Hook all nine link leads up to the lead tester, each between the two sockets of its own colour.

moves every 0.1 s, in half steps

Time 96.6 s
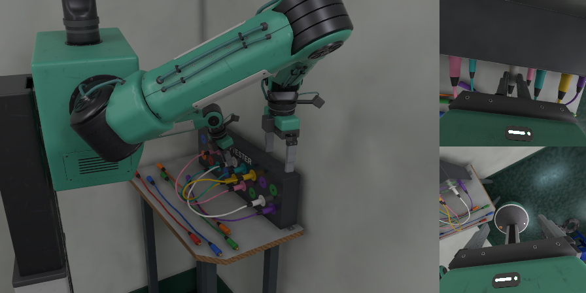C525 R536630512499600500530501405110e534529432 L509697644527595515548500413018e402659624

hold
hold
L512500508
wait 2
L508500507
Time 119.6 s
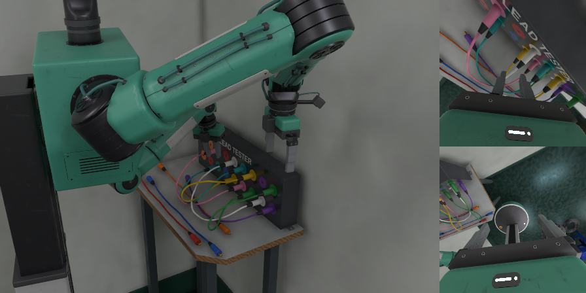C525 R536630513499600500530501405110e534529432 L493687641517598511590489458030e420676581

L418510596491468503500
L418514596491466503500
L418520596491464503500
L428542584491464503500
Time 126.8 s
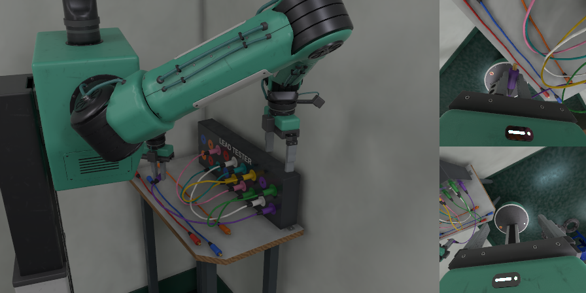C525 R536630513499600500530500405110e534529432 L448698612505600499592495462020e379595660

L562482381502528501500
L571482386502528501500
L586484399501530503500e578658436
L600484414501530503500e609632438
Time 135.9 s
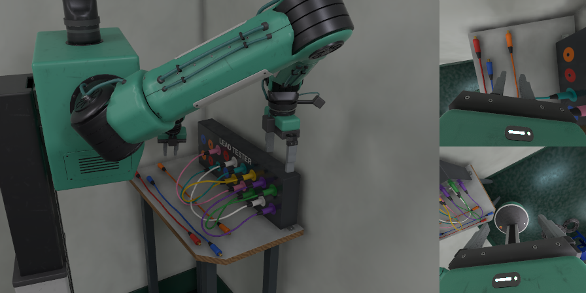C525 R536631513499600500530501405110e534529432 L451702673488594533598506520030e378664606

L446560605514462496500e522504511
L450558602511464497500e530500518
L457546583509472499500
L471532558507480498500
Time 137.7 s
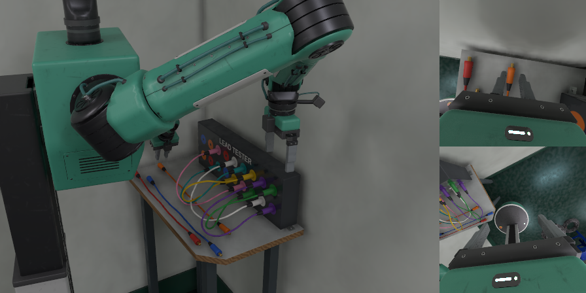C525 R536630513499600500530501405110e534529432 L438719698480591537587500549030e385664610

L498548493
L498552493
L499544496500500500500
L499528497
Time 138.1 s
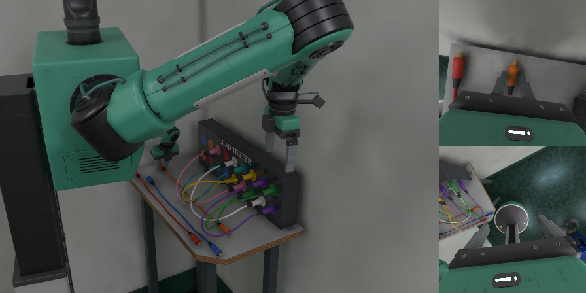C525 R536630513499600500530501405110e534529432 L438728697479591537587500549030e388666608

L499512497
hold
L499498497500500500470
hold
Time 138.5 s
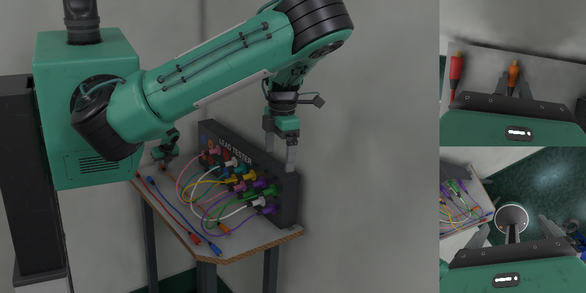C525 R536630513499600500530501405110e534529432 L438730697479591537587500549024e388666608

hold
hold
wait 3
L504490499500508500500
L513480498500520500500
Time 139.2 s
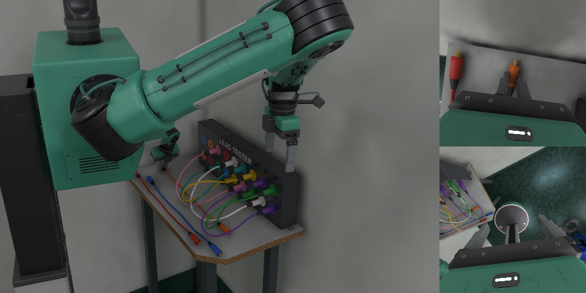C525 R536630513499600500530501405110e534529432 L439730697479591537587500549018e388666608

L528468498500538500500e471484518
L540460498500554500500
L547464498500562500500
L551472497498562499500
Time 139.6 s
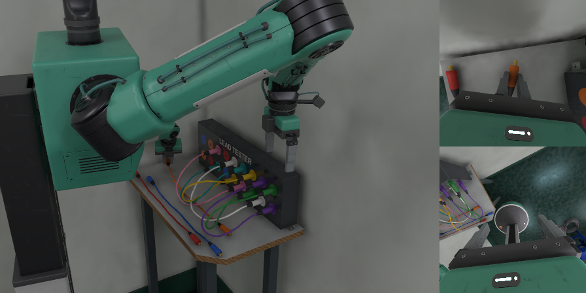C525 R536630513499600500530500405110e534529432 L447723697494590542599501513018e381662612

L552480495499562497500
L554484496501564498500
L550488493500564500500
L550488493498564499500
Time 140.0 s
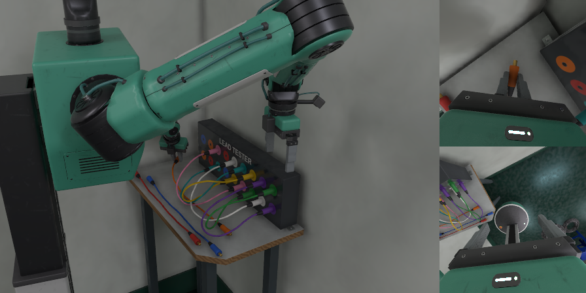C525 R536630513499600500530501405110e534529432 L457720697511590541596501473018e376656619

L550488493498564499500
L550490493501564498500
L549490492501562498500
L544490493498558499500
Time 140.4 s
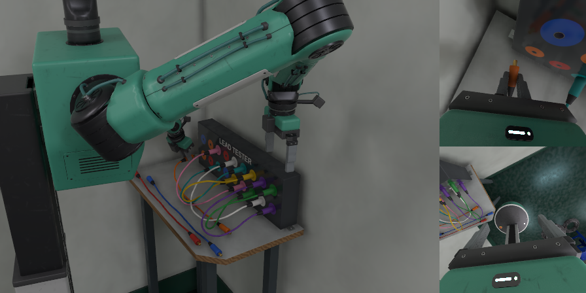C525 R536630513499600500530500405110e534529432 L468719696528591532573501432018e376648629

L533490494498546499500
L521494494500530500500
L508496494500516500500
hold
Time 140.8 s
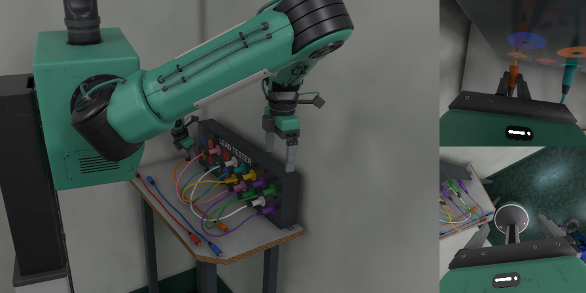C525 R536630513499600500530500405110e534529432 L474718695536591521550500413018e378644634

hold
hold
hold
hold
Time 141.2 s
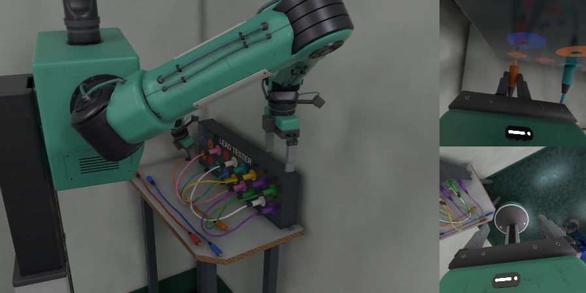C525 R536630513499600500530501405110e534529432 L474718695536591521550500413018e378644634

hold
L502496501
L506496502503500499500
L511496504
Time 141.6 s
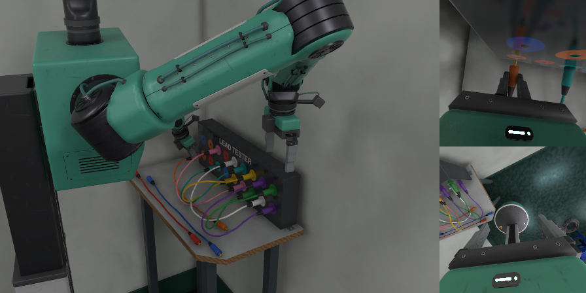C525 R536630513499600500530500405110e534529432 L475718695537590522550501413018e378644634

L517496507
L520496508
L522496509501500498500
L522498511
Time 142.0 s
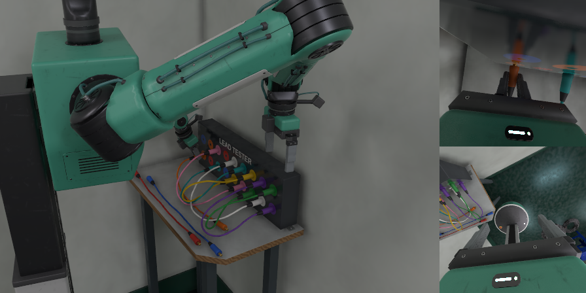C525 R536630513499600500530501405110e534529432 L479718697537591521550500413018e382645635

L522496511
L516496509
hold
L514498509
hold
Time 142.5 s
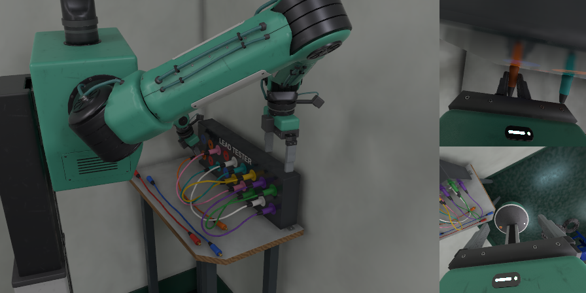C525 R535630512499600500530501405110e534529432 L479717697536591521550500413018e384645636

hold
L509498505
L505498504
L500498500
L499498497
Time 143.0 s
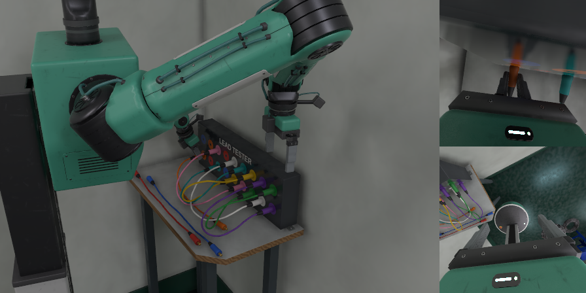C525 R536631513499600500530500405110e534529432 L479718697536591521550500413018e383645636

L499498497
L499496497
hold
hold
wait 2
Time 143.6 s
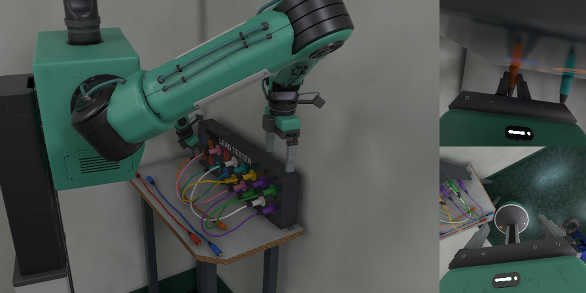C525 R536630513499600500530501405110e534529432 L479718697537590522550500413018e383645635

L495494496
hold
hold
hold
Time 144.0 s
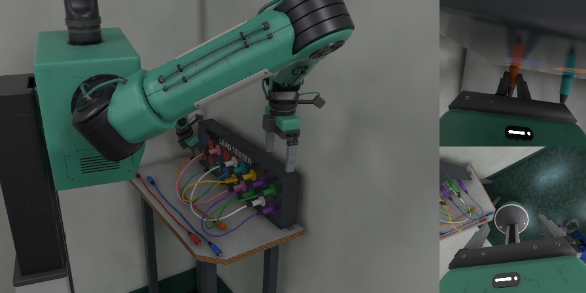C525 R536631513499600500530500405110e534529432 L479718697537590522550500413018e382645635

L493494496500500500512
hold
hold
hold
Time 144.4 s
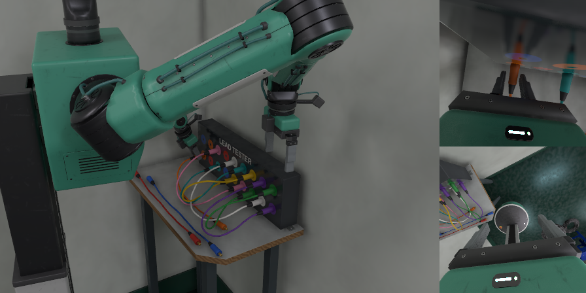C525 R536630513499600500530501405110e534529432 L478717697537590522550500413030e381645635

L499490497
L494474494500502500500
L479446487500496500500
L458418479500482500500
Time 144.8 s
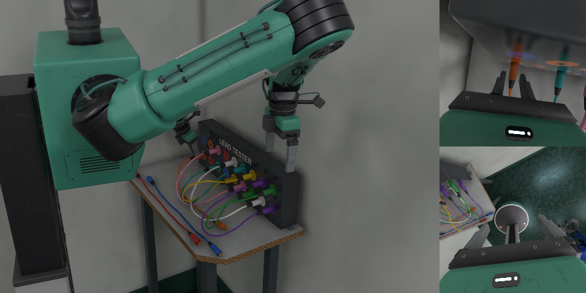C525 R536631513499600500530500405110e534529432 L476710696537590522552500414030e378642636

L442406471500466500500
L434416469500452500500
L432440468500442500500
L431468466500436500500
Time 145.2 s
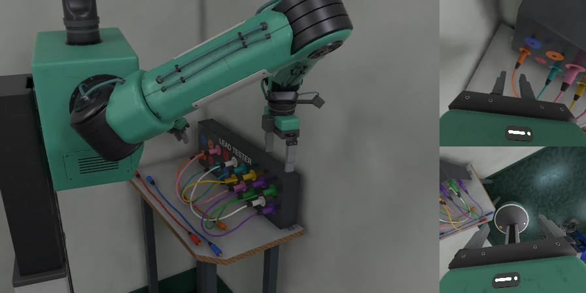C525 R536630513499600500530501405110e534529432 L462694689527590534579500438030e364640630

L432494464500436500500
L432516462500438500500
L435530461499440502500
L437538459499440502500
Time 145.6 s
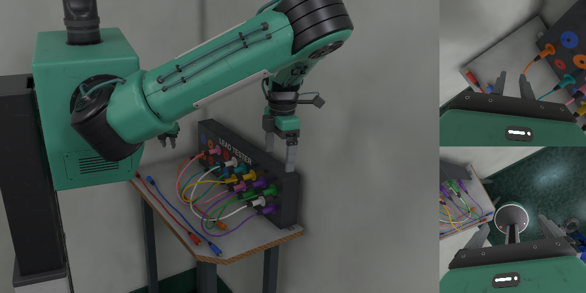C525 R536630513499600500530500405110e534529432 L448698682509590542598500479030e360649616

L440544458500440500500
L440550456502438501500e512546428
L440552456502440501500e515542431
L442552457499442502500e518538434
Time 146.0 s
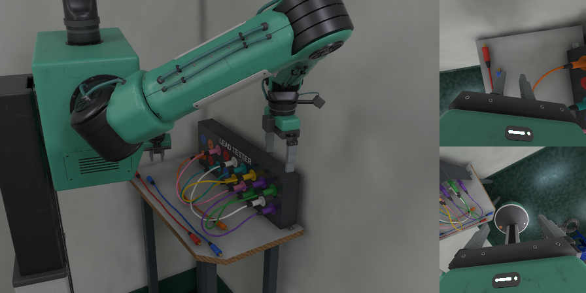C525 R536631513499600500530501405110e534529432 L437708674493590542598500518030e362659600

L451546462499450502500
L465532472500464500500
L478518483500480500500
L490506491500492500500
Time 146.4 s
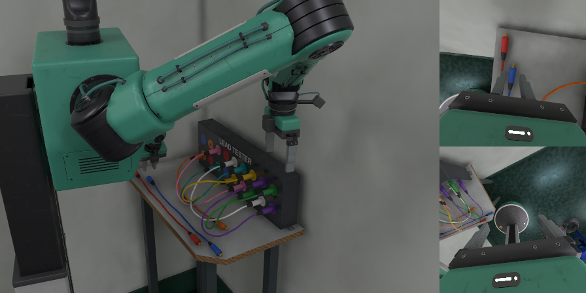C525 R536630513499600500530501405110e534529432 L429716668481591538590500544030e365664591

hold
hold
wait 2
L500498500
L502500501
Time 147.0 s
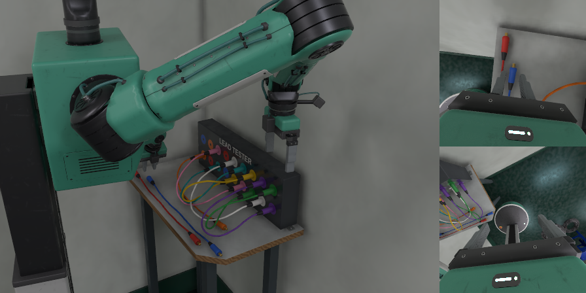C525 R536630513499600500530501405110e534529432 L429716668481591538589500545030e365664590

hold
hold
hold
L499516497
L499536497
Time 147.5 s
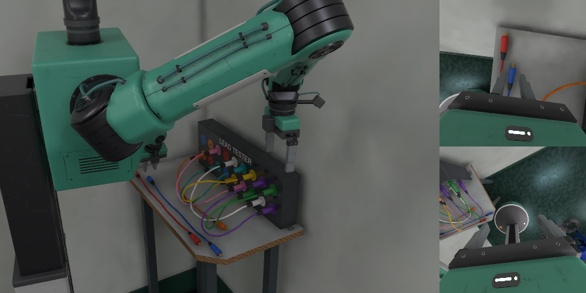C525 R536630513499600500530501405110e534529432 L430717668481591538589500545030e366664590

L501552496
L501554496
L501544498e510504501
L498530499
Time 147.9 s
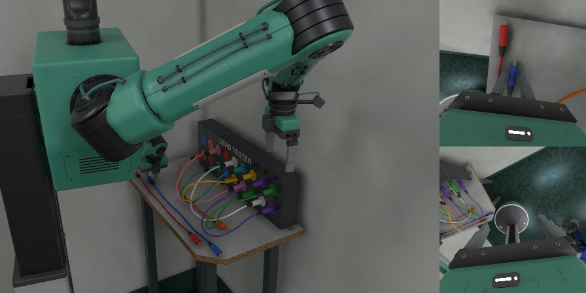C525 R536630513499600500530501405110e534529432 L430729668481591538589500545030e368666589

L498514499
hold
hold
L499500497500500500470
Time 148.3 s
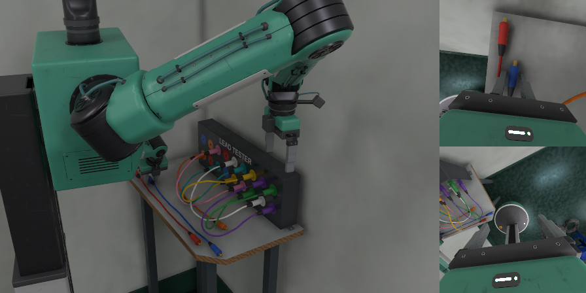C525 R536630513499600500530501405110e534529432 L430730668481590538589500545030e368666589

hold
hold
hold
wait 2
L501486503500510500500
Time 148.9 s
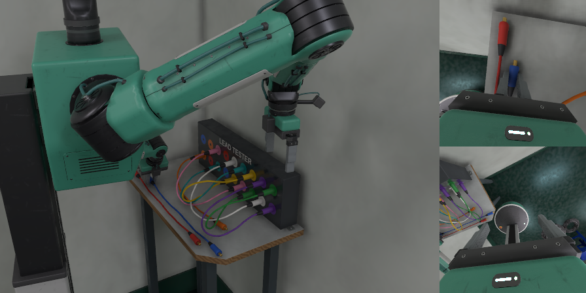C525 R536630513499600500530501405110e534529432 L430730668481590538589500545018e368666589

L506470506500520500500
L517446518500536500500
L530430526498550499500
L539424535498560499500
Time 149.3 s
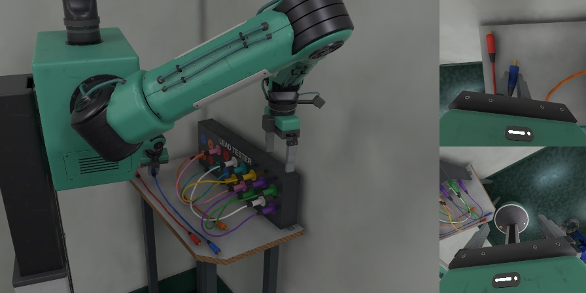C525 R536630513499600500530501405110e534529432 L433723671488590541596500527018e362661596

L548426540500562500500e472446583
L553430544500562500500e480442590
L557432545500562500500
L560434544498562499500
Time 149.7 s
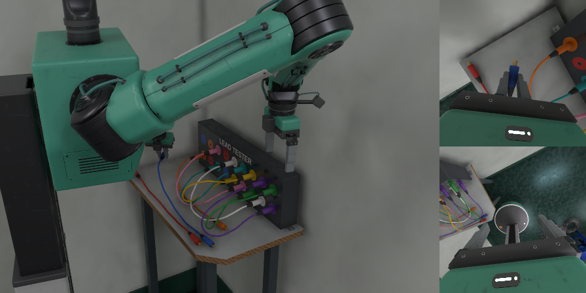C525 R536631513499600500530500405110e534529432 L445706681510591541597501476018e357649614

L561438540498562499500
L566446537501562498500
L573456535501562498500
L582478532500562500500
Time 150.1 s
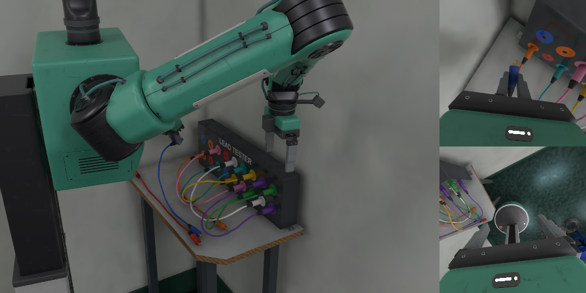C525 R536630513499600500530500405110e534529432 L459695689527591532576500435018e361636631

L584500526500558500500
L566518518500544500500
L541522511501528498500
L516514501
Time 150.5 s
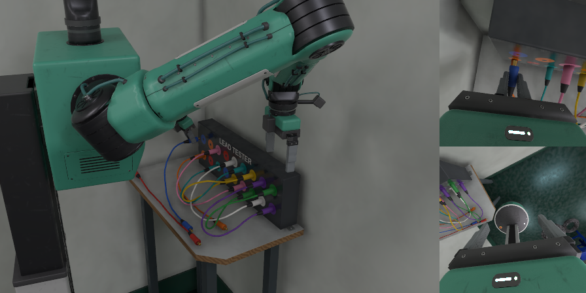C525 R536631513499600500530500405110e534529432 L474698695536591522551500414018e371632641

L503502497500504500500
hold
hold
hold
